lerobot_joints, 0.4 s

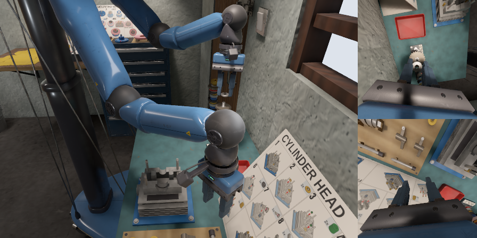R joints 40 24 81 0 -105 -78, 460 -539 121, 0 0 -100, -61 80 0, 43. L joints -40 48 64 10 -108 116, 529 -210 263, -5 -17 -98, -95 31 0, 26. Torso joints 787. Base. Camera 376 -882 589, 0 84 -54, 100 -1 -2
{"right_j1.pos": 40.4, "right_j2.pos": 24.4, "right_j3.pos": 81.1, "right_j4.pos": 0.0, "right_j5.pos": -105.4, "right_j6.pos": -77.7, "right_grip.pos": 46, "left_j1.pos": -40.1, "left_j2.pos": 48.2, "left_j3.pos": 64.2, "left_j4.pos": 9.8, "left_j5.pos": -108.2, "left_j6.pos": 115.7, "left_grip.pos": 28, "t1.pos": 787.1, "forward.pos": 0.0, "left.pos": 0.0, "turn_left.pos": 0.0}

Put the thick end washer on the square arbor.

{"right_j1.pos": 40.4, "right_j2.pos": 24.3, "right_j3.pos": 81.2, "right_j4.pos": 0.0, "right_j5.pos": -105.5, "right_j6.pos": -77.7, "right_grip.pos": 46, "left_j1.pos": -40.7, "left_j2.pos": 47.2, "left_j3.pos": 61.4, "left_j4.pos": 9.6, "left_j5.pos": -104.5, "left_j6.pos": 115.6, "left_grip.pos": 0, "t1.pos": 787.1, "forward.pos": 0.0, "left.pos": 0.0, "turn_left.pos": 0.0}
